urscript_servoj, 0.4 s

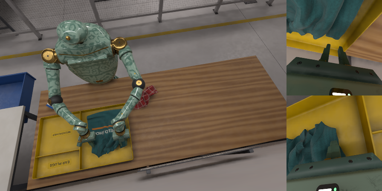R joints 65 14 -59 68 57 -80 -110, 672 -90 25, 51 10 -86, 1 -99 -11, 0. L joints 84 20 -85 63 74 -71 -110, 708 145 70, 52 -1 -86, 0 100 -2, 26. Torso joints 288. Base. Camera 852 290 1137, -42 5 -91, 18 98 -3
servoj([1.1272, 0.2411, -1.0378, 1.1827, 0.9894, -1.4030, -1.9136]) # right
rq_move(255) # right
servoj([1.4689, 0.3502, -1.4869, 1.0947, 1.2974, -1.2463, -1.9116]) # left
rq_move(195) # left
set_torso([0.288])
set_base([0.000, 0.000, 0.0000])

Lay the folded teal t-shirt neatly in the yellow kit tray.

servoj([1.1272, 0.2388, -1.0392, 1.1759, 0.9886, -1.4002, -1.9167]) # right
rq_move(249) # right
servoj([1.4681, 0.3083, -1.4914, 1.0707, 1.2663, -1.2394, -1.8853]) # left
rq_move(188) # left
set_base([0.000, 0.000, 0.0001])
